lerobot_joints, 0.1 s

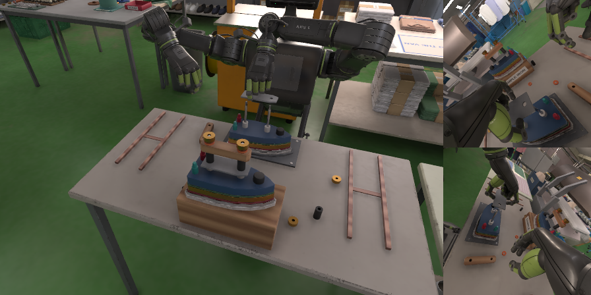R joints 129 65 -101 101 130 -79 -25, 407 -240 222, -5 2 -100, 40 91 0, 15, tips 15 32 124, 24 62 126, 6 62 125, -9 40 66, -21 39 59. L joints 125 12 -85 114 89 -96 102, 357 -39 200, 2 1 -100, -100 0 -2, 27, tips 15 -18 107, 17 -76 107, 6 -45 62, -10 -43 56, -22 -42 51. Torso joints 236. Base. Camera 1165 142 667, -72 -26 -64, -34 94 0
{"right_j1.pos": 128.5, "right_j2.pos": 64.7, "right_j3.pos": -100.6, "right_j4.pos": 100.6, "right_j5.pos": 130.0, "right_j6.pos": -78.5, "right_j7.pos": -25.3, "right_grip.pos": 16, "right_thumb_x.pos": 14.6, "right_thumb_y.pos": 31.7, "right_thumb_z.pos": 124.2, "right_index_x.pos": 23.9, "right_index_y.pos": 61.9, "right_index_z.pos": 125.6, "right_middle_x.pos": 6.4, "right_middle_y.pos": 62.2, "right_middle_z.pos": 125.0, "right_ring_x.pos": -9.5, "right_ring_y.pos": 40.0, "right_ring_z.pos": 65.7, "right_little_x.pos": -21.4, "right_little_y.pos": 38.7, "right_little_z.pos": 59.3, "left_j1.pos": 125.0, "left_j2.pos": 11.8, "left_j3.pos": -84.6, "left_j4.pos": 113.9, "left_j5.pos": 89.0, "left_j6.pos": -96.3, "left_j7.pos": 101.7, "left_grip.pos": 28, "left_thumb_x.pos": 15.5, "left_thumb_y.pos": -18.2, "left_thumb_z.pos": 107.1, "left_index_x.pos": 16.9, "left_index_y.pos": -75.6, "left_index_z.pos": 107.3, "left_middle_x.pos": 6.1, "left_middle_y.pos": -44.7, "left_middle_z.pos": 62.4, "left_ring_x.pos": -10.2, "left_ring_y.pos": -42.7, "left_ring_z.pos": 56.3, "left_little_x.pos": -21.6, "left_little_y.pos": -42.0, "left_little_z.pos": 50.7, "t1.pos": 235.8, "forward.pos": 0.0, "left.pos": 0.0, "turn_left.pos": 0.0}

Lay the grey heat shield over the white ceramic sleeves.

{"right_j1.pos": 128.5, "right_j2.pos": 64.7, "right_j3.pos": -100.6, "right_j4.pos": 100.6, "right_j5.pos": 130.0, "right_j6.pos": -78.6, "right_j7.pos": -25.3, "right_grip.pos": 16, "right_thumb_x.pos": 14.7, "right_thumb_y.pos": 31.6, "right_thumb_z.pos": 124.2, "right_index_x.pos": 23.9, "right_index_y.pos": 61.8, "right_index_z.pos": 125.6, "right_middle_x.pos": 6.6, "right_middle_y.pos": 61.7, "right_middle_z.pos": 125.1, "right_ring_x.pos": -9.5, "right_ring_y.pos": 40.0, "right_ring_z.pos": 65.8, "right_little_x.pos": -21.2, "right_little_y.pos": 38.7, "right_little_z.pos": 59.4, "left_j1.pos": 124.6, "left_j2.pos": 10.2, "left_j3.pos": -85.8, "left_j4.pos": 113.2, "left_j5.pos": 89.2, "left_j6.pos": -97.2, "left_j7.pos": 101.7, "left_grip.pos": 12, "left_thumb_x.pos": 16.3, "left_thumb_y.pos": -26.4, "left_thumb_z.pos": 104.8, "left_index_x.pos": 18.1, "left_index_y.pos": -66.9, "left_index_z.pos": 104.0, "left_middle_x.pos": 6.1, "left_middle_y.pos": -44.8, "left_middle_z.pos": 62.3, "left_ring_x.pos": -10.3, "left_ring_y.pos": -42.9, "left_ring_z.pos": 56.2, "left_little_x.pos": -21.2, "left_little_y.pos": -42.1, "left_little_z.pos": 50.5, "t1.pos": 235.9, "forward.pos": -0.2, "left.pos": -0.2, "turn_left.pos": 0.0}
